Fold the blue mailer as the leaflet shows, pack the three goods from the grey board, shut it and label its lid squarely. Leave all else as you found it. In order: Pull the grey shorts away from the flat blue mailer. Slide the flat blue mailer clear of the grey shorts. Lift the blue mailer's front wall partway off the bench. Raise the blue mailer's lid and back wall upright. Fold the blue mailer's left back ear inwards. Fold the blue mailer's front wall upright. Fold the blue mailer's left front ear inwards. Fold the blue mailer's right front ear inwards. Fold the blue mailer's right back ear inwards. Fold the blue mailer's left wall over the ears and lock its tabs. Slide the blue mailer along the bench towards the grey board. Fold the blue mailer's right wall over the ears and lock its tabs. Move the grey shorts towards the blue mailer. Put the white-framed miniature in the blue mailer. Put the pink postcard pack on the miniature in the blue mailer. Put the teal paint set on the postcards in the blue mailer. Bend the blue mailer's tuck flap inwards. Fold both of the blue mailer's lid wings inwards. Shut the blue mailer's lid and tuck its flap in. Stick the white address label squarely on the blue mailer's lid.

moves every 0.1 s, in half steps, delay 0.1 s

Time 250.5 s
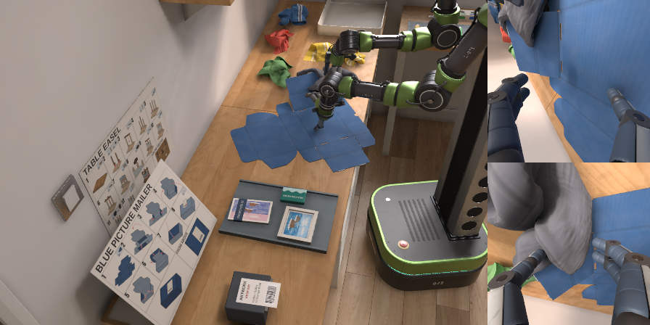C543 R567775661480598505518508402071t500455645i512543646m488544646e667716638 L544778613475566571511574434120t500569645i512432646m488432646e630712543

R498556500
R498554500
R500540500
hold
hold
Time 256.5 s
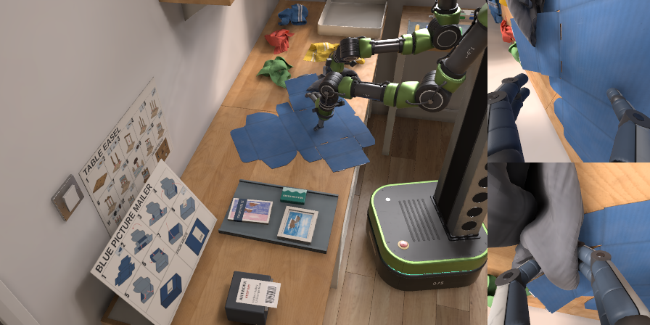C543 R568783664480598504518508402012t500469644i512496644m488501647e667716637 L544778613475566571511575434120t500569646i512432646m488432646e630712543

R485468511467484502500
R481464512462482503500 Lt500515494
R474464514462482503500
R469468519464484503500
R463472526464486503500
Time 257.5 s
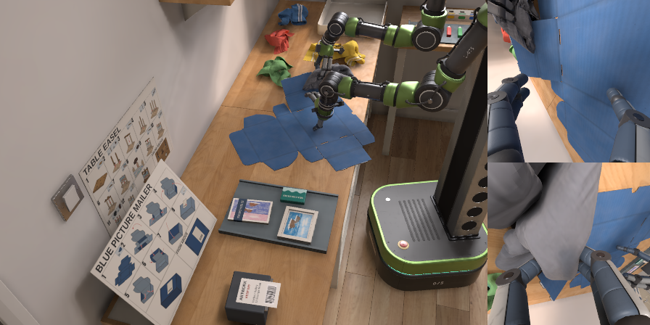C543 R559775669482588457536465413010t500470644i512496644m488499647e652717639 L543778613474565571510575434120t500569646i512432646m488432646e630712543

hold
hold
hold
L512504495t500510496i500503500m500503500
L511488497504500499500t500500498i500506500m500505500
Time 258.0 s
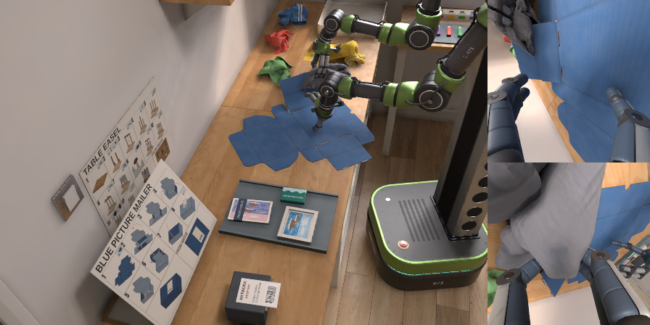C543 R557773670482585451538460417010t500471644i512496644m488499647e649717641 L543778613474565571509575435119t500568646i512432646m488432646e630712543

R499494504 L509478504501502502500t500498499i500506500m500505500
L505474512495504511500t500495500i500506500m500505500
L502480523488508522500t500494500i500506500m500505500
L502492533482512531500t500494500i500506500m500505500
L500502541477514535500t500494500i500506500m500505500
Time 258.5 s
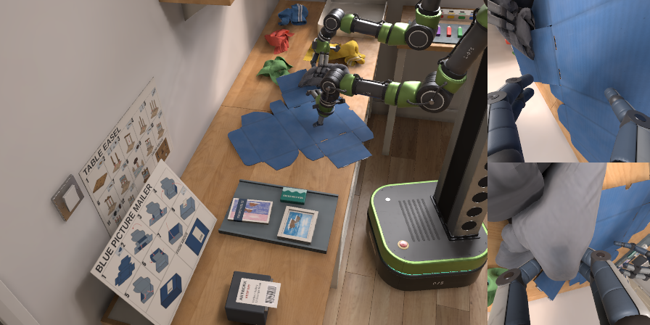C543 R556773671481585451538461416009t500470644i512496644m488497646e649717641 L544775615473566570505574433106t500564645i512441646m488439647e632713543

L500506541477512535500t500494500i500506500m500505500
L501504531483508527500t500494500i500506500m500505500
Lt500494500i500506500m500505500
L503500505497502505500t500494500i500506500m500505500
Lt500494500i500506500m500506500
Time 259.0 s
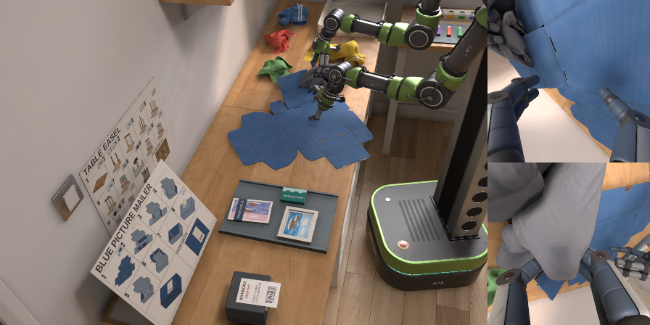C543 R556773671481585451538461416009t500470644i512496644m488497646e649717641 L544776622464568564486563424089t500555645i512450646m488447646e633713546

Lt500494500i500506500m500506500
Lt500494500i500506500m500505500
L501498496t500494500i500506500m500505500
R499498496 L499498494t500494500i500505500m500505500 B500500499
R496498493 L500498492500498500500t500495500i500505500m500505500 B500500496
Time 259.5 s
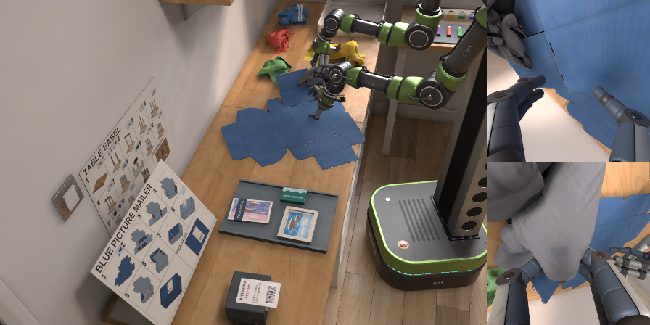C543 R556773671481585451538461416009t500470644i512496644m488497645e649717641 L544776622464568563485563424072t500545645i512459646m488455646e633713546

R493496488500498500500 L499500485t500495500i500505500m500505500 B500500494
R490496483500496500500 L498500481500496500500t500495500i500505500m500505500 B500500492
R487496478500494500500 L496500474500494500500t500495500i500505500m500505500 B500500490
R484498473500494500500 L495498472500494500500t500495500i500505500m500505500 B500500487
R481498469500494500500 L492498467500492500500t500495500i500505500m500505500 B500500485
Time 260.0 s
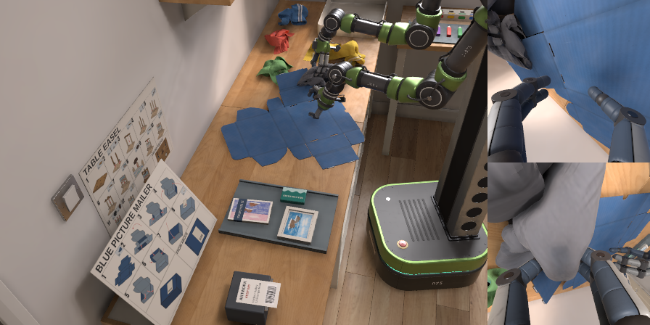C543 R557773671481585451538461416009t500470644i512496644m488497645e649717642 L544776622464568563485563424057t500538645i512466646m488462646e633713546

R480498466500492500500 L491498463500492500500t500495500i500505500m500505500 B500500484
R477498461500490502500 L492498457500490500500t500495500i500505500m500505500 B500500482
R473498458500490502500 L491500452500490500500t500495500i500505500m500505500 B500500481
R470498454500490502500 L490498450500490500500t500495500i500504500m500505500 B500500479
R468496453500490500500 L488498448501490502500t500495500i500504500m500505500 B500500478
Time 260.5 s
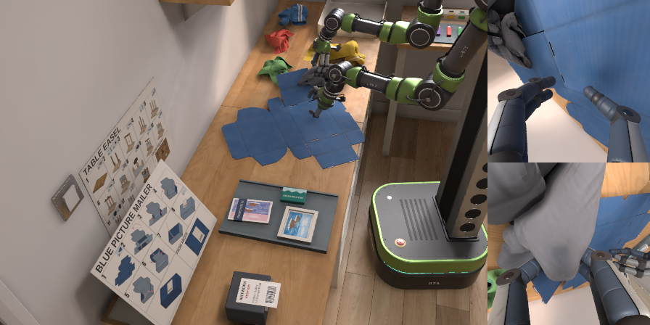C543 R557773672481585451537461416009t500470644i512496644m488497645e651717644 L544776623465569563485563424042t500530645i512473646m488469646e632714546

R467496449500488500500 L489498446500488502500t500495500i500504500m500505500 B500500477
R465496448500488500500 L489500444500488500500t500495500i500504500m500505500 B500500476
R466498446500488500500 L487498443500486500500t500496500i500504500m500505500 B500500475
R464498446500488500500 L488500441500488500500t500496500i500504500m500505500 B500500475
R464496446500488500500 L486498441500486500500t500496500i500504500m500505500 B500500475
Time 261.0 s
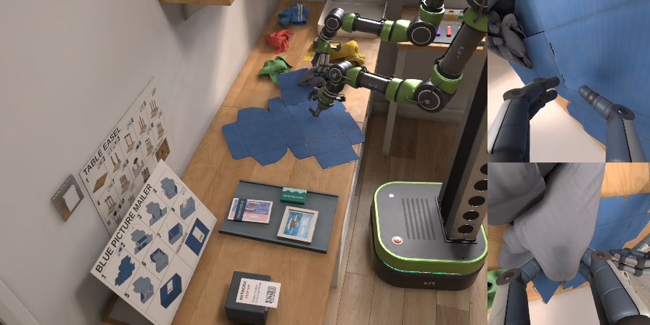C543 R557773672481585452537461416009t500470644i512496644m488497645e652717646 L544776623465568564484563424028t500523645i512479646m488476646e632715545

R464496446500486502500 L486498441500488500500t500496500i500504500m500505500 B500500475
R463496448500488502500 L486498441500486500500t500496500i500504500m500505500 B500500476
R463498448500488502500 L488500441500488500500t500496500i500504500m500505500 B500500476
R465498448500488500500 L487498443500488502500t500496500i500504500m500505500 B500500477
R467496449500488500500 L489500446500488500500t500496500i500504500m500505500 B500500477
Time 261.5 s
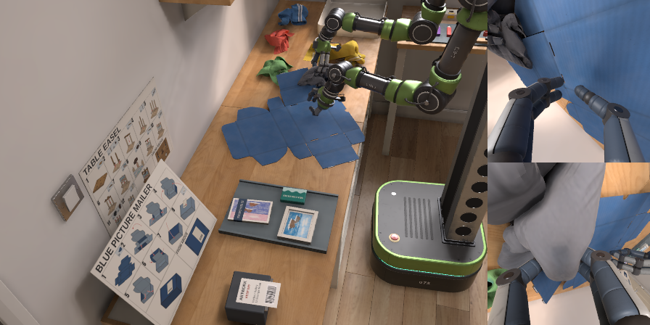C543 R557773672481585452537461416009t500470644i512496644m488497645e653716649 L544776623465568564484563424016t500517645i512484646m488484646e631716544

R468496453500488500500 L488498448500488500500t500496500i500504500m500505500 B500500479
R472498454500490500500 L489500452500488500500t500496500i500504500m500505500 B500500480
R471498458500490502500 L491500454500490500500t500496500i500504500m500505500 B500500481
R475496461500492502500 L490498458500492502500t500496500i500504500m500505500 B500500483
R478498466500492502500 L491498461500492502500t500496500i500504500m500505500 B500500485
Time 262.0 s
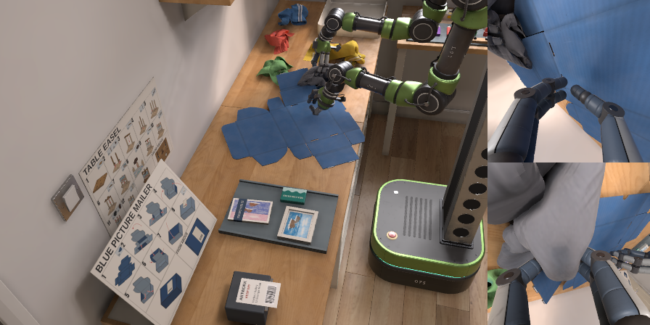C543 R557773672481585452537461416009t500470644i512496644m488497645e654715650 L544776623464569564485563424003t500511645i512490646m488491647e631717544

R481498470500494500500 L494500466500492500500t500496500i500505500m500504500 B500500487
R484498473500494500500 L495498472t500497499i500503499m500503499 B500500488
R487496478 L496498476502494500500t500489495i500508496m500509496 B500500491
R490496483500496500500 L496498483t500482490i500514493m500515493 B500500493
R493498488 L497500487t500480489i500515493m500516492 B500500496
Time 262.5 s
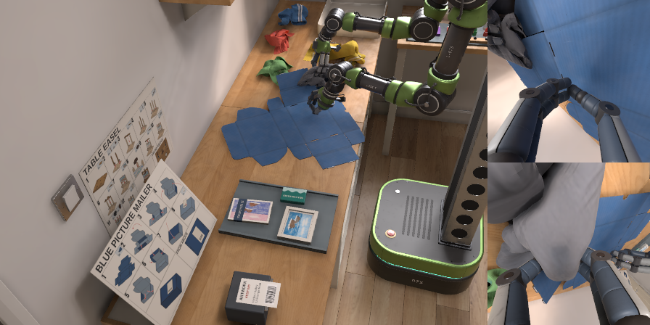C543 R557773671481585452537461416009t500470644i512496644m488497645e654714651 L544776623464568564485563424000t500505644i512496645m488496646e631717544

Lt500488494i500509496m500510495
L501500494t500495498i500504499m500505498
Lt500502501i500498501m500499500
hold
Lt500501500
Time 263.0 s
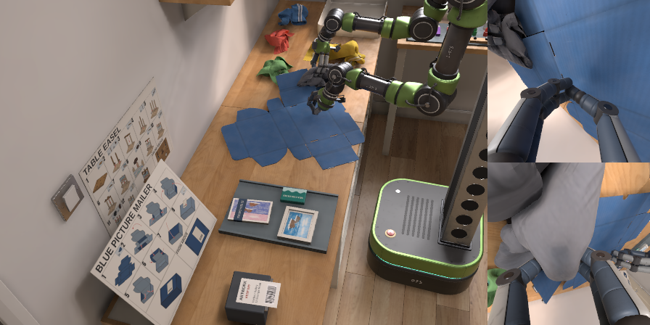C543 R556773671481585451537461416009t500470644i512496644m488497645e654714651 L544776622464568564485563424000t500504644i512497646m488497646e632717543

hold
Lm500501500
hold
Li500501500
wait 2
L476508523501492488500
L451518550500484475500
R500502498504502499500 L427526571500478465500t500499500
R499508498511502499500 L424530574499478461500
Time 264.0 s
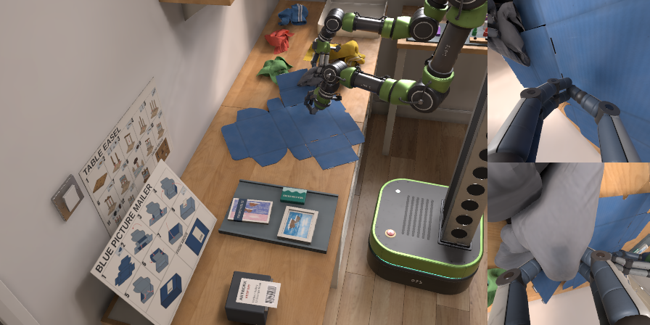C543 R557773671481585452537461416009t500470644i512496644m488497645e654714651 L540778626466570562493564424000t500505644i512496646m488497646e627716547

R499520494523506499500 L441534555499484469500
R501528488533508498500 L465536535501490480500
R503534486542512498500 L486540513
R501532486542512498500 L497540503
R500526490531508499500 L500540500500498500500
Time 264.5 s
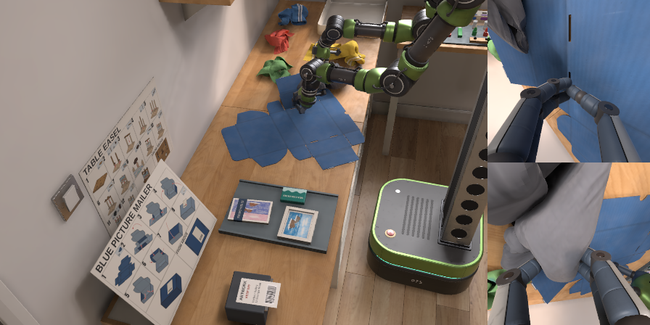C543 R556778670481593470532477408009t500470644i512496644m488496645e656715648 L530786636473576560511564424000t500505644i512496646m488496646e608710562

L500536500
Rm500487492 L502534500m500502499
L502530500
L502524499t500497499i500504498m500504498
Lt500491496i500511495m500511495
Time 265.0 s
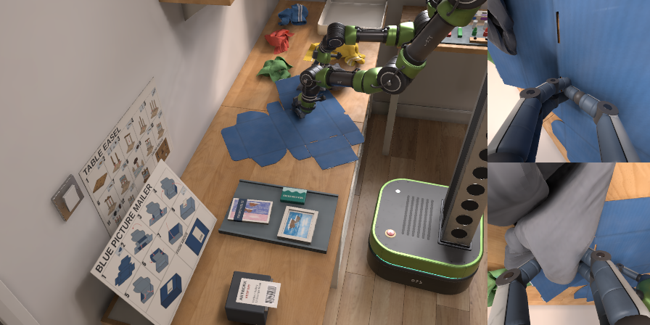C543 R556780669480596480530487405009t500470644i512496644m488496644e656715646 L530792636472575559512564424000t500501643i512495646m488496646e606708564

Lt500496498i500509496m500509496
Lt500500501i500506498m500506498
Lt500502501i500505499m500504499
hold
Lm500505498
L504520499
L504526499
R504504501 L504530499
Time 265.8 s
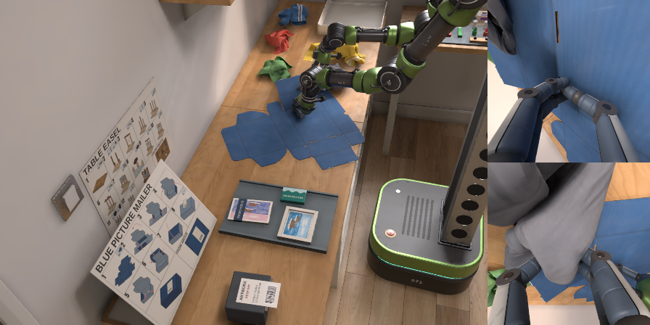C543 R556780669480596480530487405009t500470644i512496644m488496644e656715646 L530792636472575560512565425000t500500642i512494646m488495647e605708565

R504504501 L504534501496500499500
R510504502
R514504503
R517504504 L504532501
R519504505
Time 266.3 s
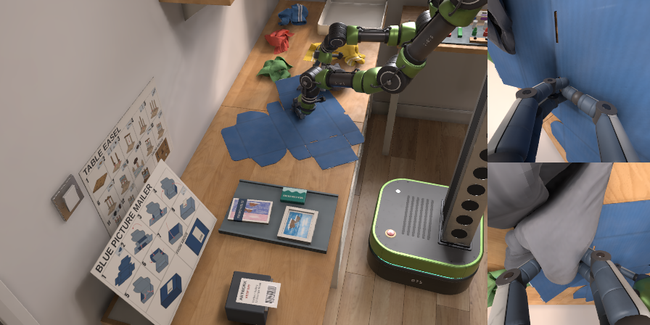C543 R557780669480596480530487406009t500470644i512496644m488496644e657715646 L530792635473575561512565425000t500498641i512492645m488495647e605708565

R521504505
R523504506
R525504506
R525504508
R521502507
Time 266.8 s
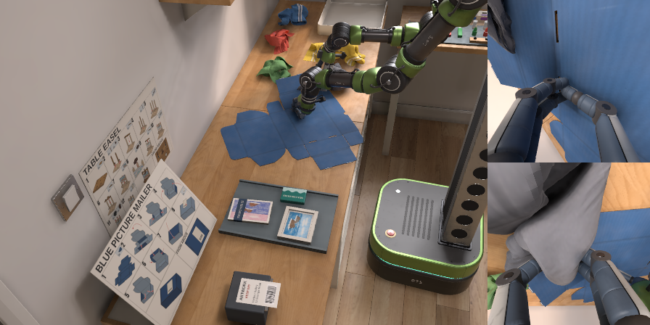C543 R561780669480596480531487406009t500470644i512496644m488496645e661716646 L530792636473574561512566425000t500498641i512492645m488495647e605708565

hold
hold
hold
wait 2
R500494510497502497500
R492484515492504498500
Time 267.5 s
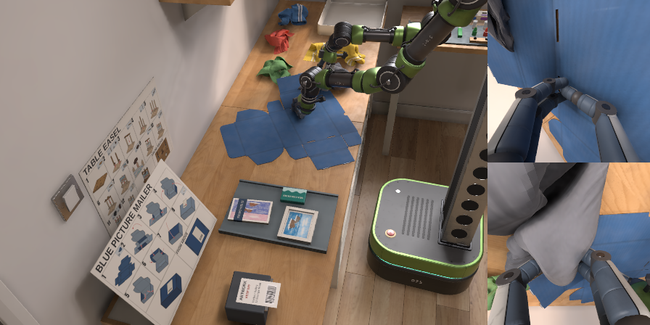C543 R562780669480596480531487406009t500470644i512496644m488497645e662716645 L530793636473574561511566425000t500498641i512491646m488494647e605708565

R485474519490504500500
R481470520488504499500
R477468519488504499500
R475466519487504501500
R474466520487502501500m500485491
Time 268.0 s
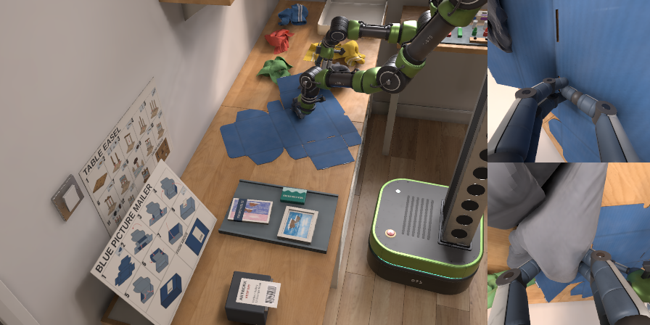C543 R559776671480594474529480406009t500470644i512496644m488497646e658715647 L530793636473574561511566425000t500498641i512491646m488494647e605708565

R472466522487500501500
R471466526485498501500
R469466527485496502500
R469466527485496502500t500517495
R467468527485496502500
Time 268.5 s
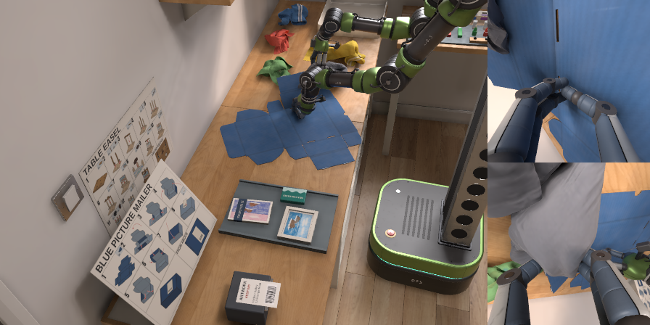C543 R554771674480591465529471409008t500471644i512496644m488497645e652714650 L530793636473574561511566425000t500498641i512491646m488494647e605708565

R465472524486496499500
R461476525486496497500
R459480525489496495500
R455484524489496493500
R455486524489498493500
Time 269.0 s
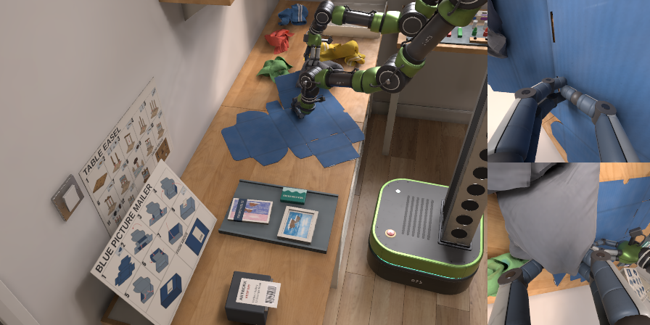C543 R549767678483588456532462413006t500473644i512496645m488496645e642710656 L529793637472574561511566426000t500497641i512489647m488493647e604708565

R458486520489498493500t500516495
R469488517493498496500
R481488512
hold
hold
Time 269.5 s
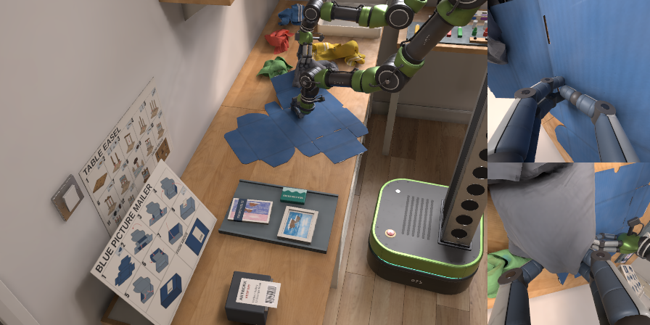C543 R541766681489585449531454417006t500473644i512496645m488496645e632704661 L529793637472574561511566426000t500496640i512486649m488492648e604708565

R495490505
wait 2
R505494503501498502500
R516496500503494505500
R525498498502492507500
R528498495502492507500
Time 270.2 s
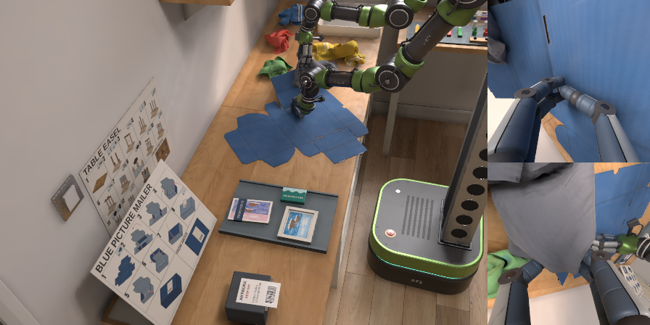C543 R542766681489585449532454417006t500473644i512496645m488496645e633705661 L529793637472574561511566426000t500496640i512486649m488492648e604708565

R531500493
R531500491501502502500
R533500490502510500500
R532500487502518500500
R532500485500522498500
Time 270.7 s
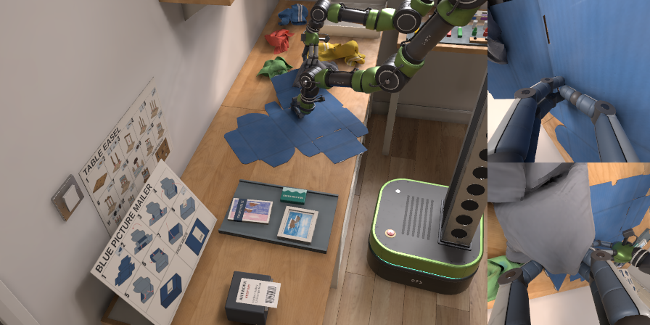C543 R548767679488586450535456417006t500473644i512496645m488496645e640709658 L529793637472574561511566426000t500496640i512486649m488492648e604708565

R531500485500522498500
R523498489500516498500
hold
hold
hold
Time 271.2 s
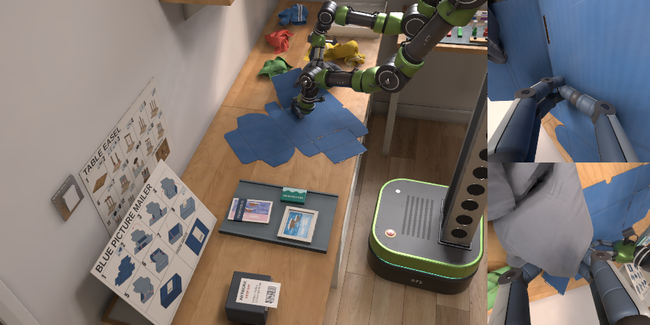C543 R553768676482586452524457413006t500473644i512496645m488495645e647712654 L529793637472574561511566426000t500496640i512485649m488491648e604708565

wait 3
R503496503 L509522488
R505498503 L511518488
R507498504 L511512488
R509498504 L509508488
R512498503500502500500 L509506490
R514498503
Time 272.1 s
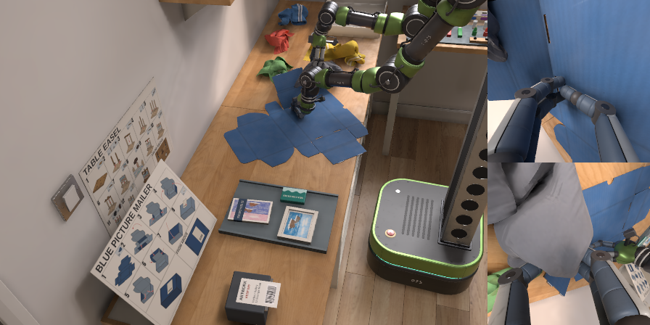C543 R554768676482586452524457413006t500473644i512496645m488495645e648712654 L529793637472575561512565425000t500497640i512486649m488492648e605708565

R516500502
R516500502 L506508493
R516502502
R516500502
hold
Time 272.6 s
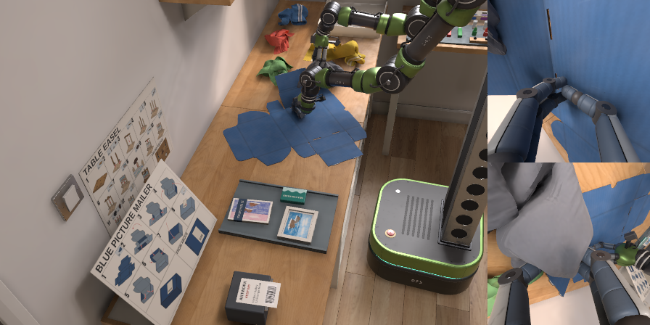C543 R556769676482586452523457413006t500473644i512496644m488495645e650713653 L530792636472575560512564424000t500498641i512489648m488495647e605708565

hold
hold
hold
hold
hold
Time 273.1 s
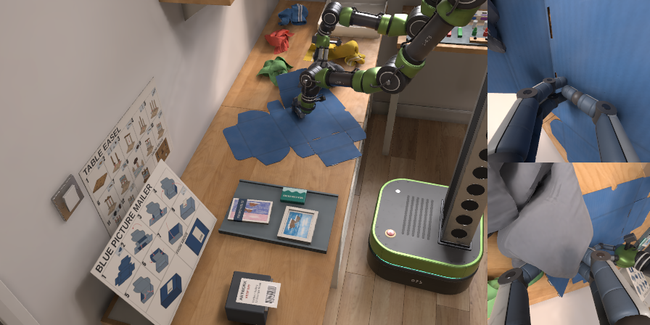C543 R557769676482586452523457413006t500473644i512496644m488495645e651713653 L530792636473575560512564424000t500498641i512489648m488495647e605708565

L503508495
Re498508501 Le500510500
Re498520501 Le505524497
R503494503e496532501 Le508538494
Re495540503 Le510546492
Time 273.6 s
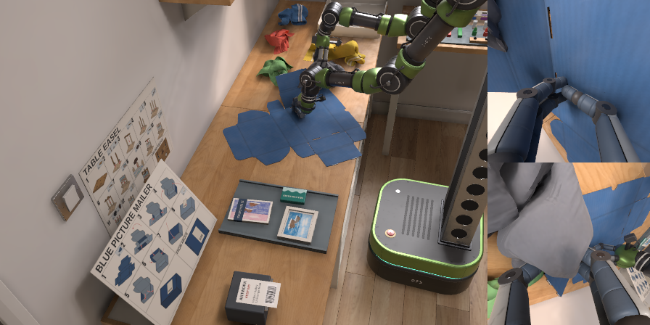C543 R557769676482586452523457413006t500473644i512496644m488495645e651714653 L530792636473575560512564424000t500498641i512489648m488495647e606710564

Re495542503 Le510548492
R502496500e493540502 Le508546494
Re493534502 L503510495e505540495
Le502528499
hold
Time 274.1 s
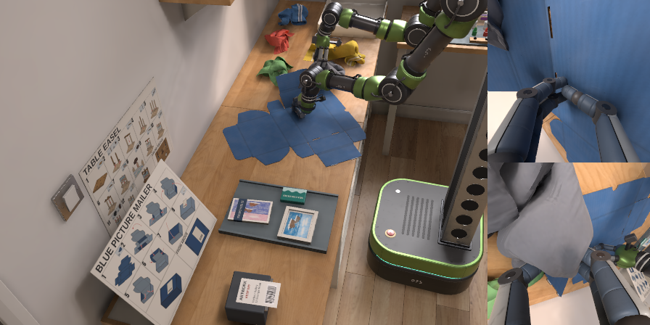C543 R557769676482586452523457413006t500473644i512496644m488495645e651723653 L530792636473575560512564424000t500498641i512489648m488495647e608719563

hold
hold
hold
R493494502500498500500
R483490502498498500500
R473488502498496500500
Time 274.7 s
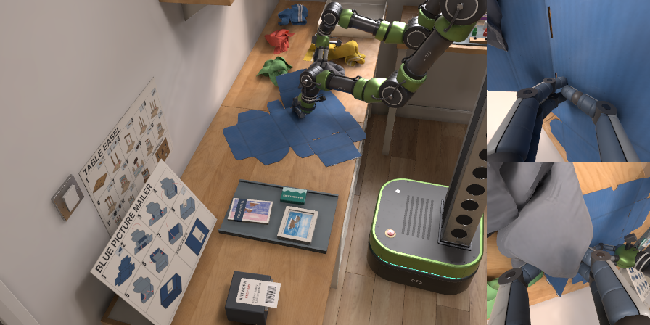C543 R557769676482586452524457413006t500473644i512496644m488495645e650724653 L530792636473575560512564424000t500498641i512489648m488495647e608721562

R471488501 L503506495
R473490500498498500500 L502492499497502503500
R476490498498498500500 L503474505494504507500
R484492498 L505462522490512516500
R490494500 L506454543485520527500t500501501
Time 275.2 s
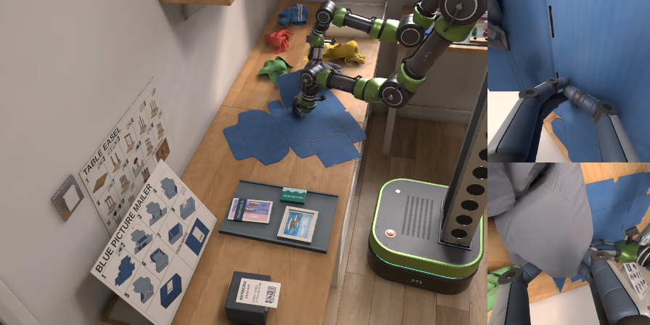C543 R552768676484585450525455414006t500473644i512496644m488495645e645722655 L530791637472576559510563423000t500501642i512494647m488496647e609721562

R496498499 L509454556481526534500
R496498499 L507456564480528538500
R496500499 L499464570480528538500i500505498
R494500499 L491476576482528539500t500499500i500506497m500505497
R495500497 L488488573484524533500t500498499m500506497
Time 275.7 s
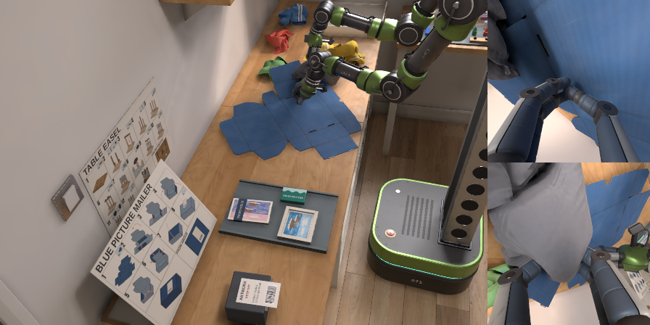C543 R550767677484585450525455414006t500473644i512496645m488495644e643721656 L530782648464575555482552416000t500501642i512494647m488496647e611720567

L489498563487520528500t500503502i500503499m500502499
R497498497 L492512541t500503502
R497498497 L496522524496506509500
R496500499 L497530512t500503501m500501499
R495500497 L499532506
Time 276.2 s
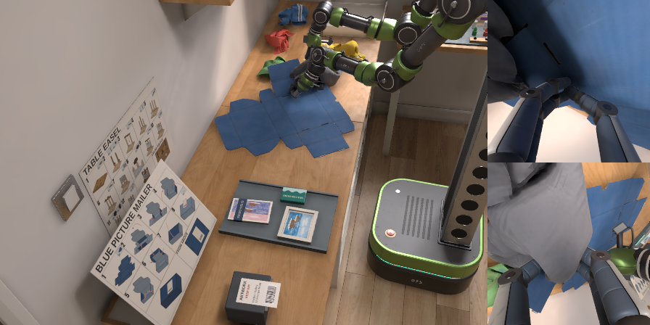C543 R549768676484585450525455414006t500473644i512496645m488495644e642721656 L528784659459574554465542416000t500501643i512494647m488496647e608716576

R495504495i500486492 L499532504
R495504495 L499530504
R495506495 L501530502
R495506495 L499526504
R495506495 L501526502
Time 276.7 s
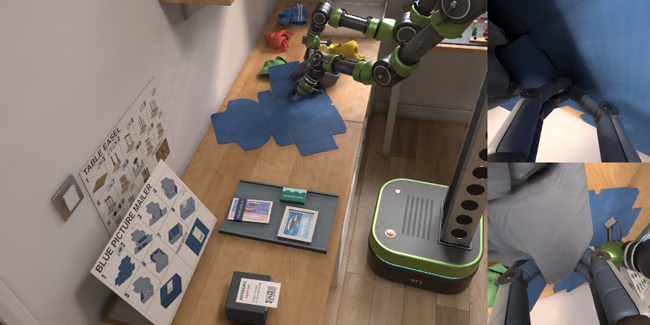C543 R548769676484585450525455414006t500473644i512496645m488495644e641721656 L527790660459574554465541416000t500502643i512495647m488496647e606714580

R495508497 L500532498
R492510498 L501540496
R490510498 L501546496i500501501
R490510498 L503546495t500503501
R490510500
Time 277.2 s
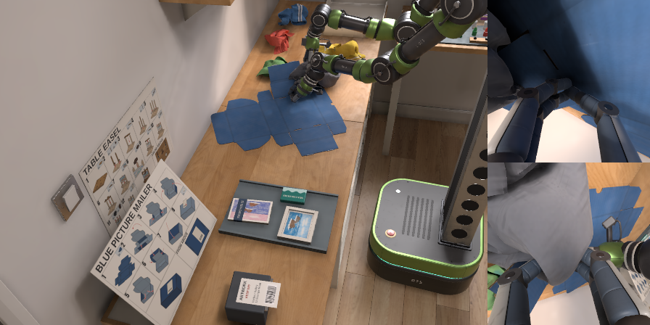C543 R547770675484585451525455414006t500473644i512496645m488495644e640720656 L527791661458572555465543417000t500502643i512495643m488496647e605712582

L504544493i500501503
Lm500500499
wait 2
R496502501
R495502503 Lt500503501
R494500517498504500500 Li500500504
R494496532498506501500
